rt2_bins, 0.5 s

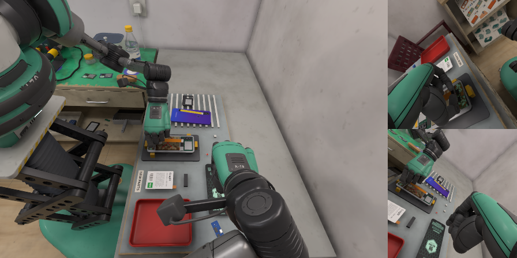R 533 -145 181, 0 26 -97, 1 97 26, 0, tips 21 44 81, 18 47 124, 6 44 74, -10 40 66, -22 38 60. L 365 27 53, 0 -3 -100, -1 100 -3, 2, tips 17 -34 106, 18 -58 108, 7 -45 62, -10 -43 56, -22 -41 51. Base. Camera 457 -335 538, 6 65 -75, 100 -2 6

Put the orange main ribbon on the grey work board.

0 128 128 128 128 128 128 255 128 128 128 128 128 128 128 128 128 128 128 128 128 128 128 155 199 130 128 127 117 255 128 128 128 128 128 128 128 128 128 128 128 128 128 128 128 128 128 128
